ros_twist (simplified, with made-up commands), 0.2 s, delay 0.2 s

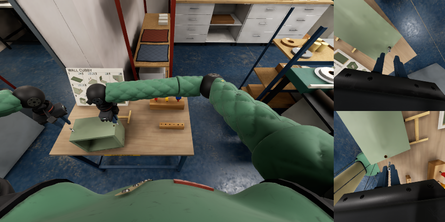R 498 292 254, 0 0 -100, 100 -3 0, 8. L 463 539 274, 0 0 -100, -56 83 0, 26. Base. Head 0 54. Camera 134 10 860, 58 -1 -82, 0 -100 1

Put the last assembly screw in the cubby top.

right_twist: {linear: {x: 0.000, y: 0.011, z: 0.006}, angular: {x: 0.00, y: 0.00, z: 0.00}}
right_gripper: {position: 0.000}
left_twist: {linear: {x: 0.001, y: -0.004, z: 0.002}, angular: {x: 0.00, y: 0.00, z: 0.00}}
left_gripper: {position: 0.026}
cmd_vel: {linear: {x: 0.000, y: 0.000}, angular: {z: 0.00}}
head: {pan: 0.00, tilt: 0.00}
